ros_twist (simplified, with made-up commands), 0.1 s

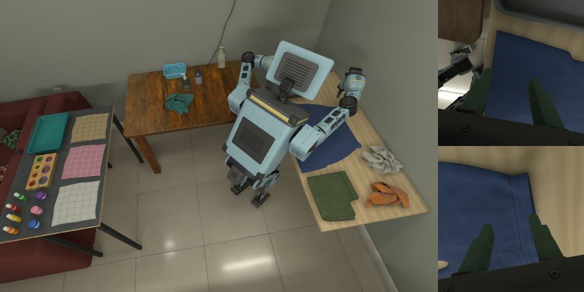R 683 -175 970, 0 0 -100, 80 -60 0, 44. L 432 152 967, 0 0 -100, 80 -60 0, 44. Base. Camera -791 -457 2207, 36 41 -83, 71 -70 -4

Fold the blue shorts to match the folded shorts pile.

right_twist: {linear: {x: 0.000, y: 0.000, z: 0.000}, angular: {x: 0.00, y: 0.00, z: 0.00}}
right_gripper: {position: 0.044}
left_twist: {linear: {x: 0.000, y: 0.000, z: 0.000}, angular: {x: 0.00, y: 0.00, z: 0.00}}
left_gripper: {position: 0.044}
cmd_vel: {linear: {x: 0.068, y: 0.008}, angular: {z: 0.15}}
